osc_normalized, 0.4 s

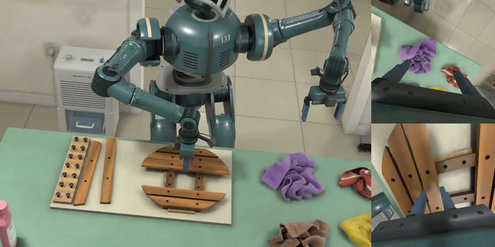R 436 -123 838, 0 0 -100, 97 -25 0, 34. L 438 338 1018, 0 0 -100, 0 100 0, 110. Base. Camera 1766 -457 2218, -73 18 -66, 18 98 6

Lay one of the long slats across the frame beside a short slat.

[-0.002, 0.001, -0.013, 0.000, 0.000, 0.000, 0.10, 0.000, 0.000, 0.000, 0.000, 0.000, 0.000, -1.00, 0.000, 0.000, 0.000]
